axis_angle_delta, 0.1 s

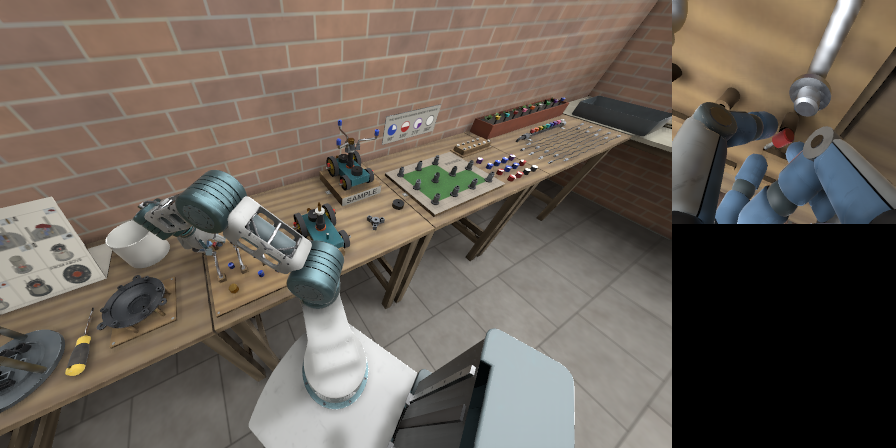R 675 -60 894, 23 -31 -92, 80 60 0, 18, tips 0 -20 158, -23 0 98, 0 16 157, -35 0 158. Base. Head -54 46. Camera -13 98 1559, 40 -56 -72, -81 -59 0

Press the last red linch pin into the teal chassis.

position: -0.2 0.1 0.0; rotation: -0.79 -0.61 -0.05 10.6; thumb: 0.0 0.0 0.0; index: 0.0 0.0 0.1; middle: 0.0 0.0 0.0; ring: 0.1 0.0 0.0
base: 0.0 0.0 0.0
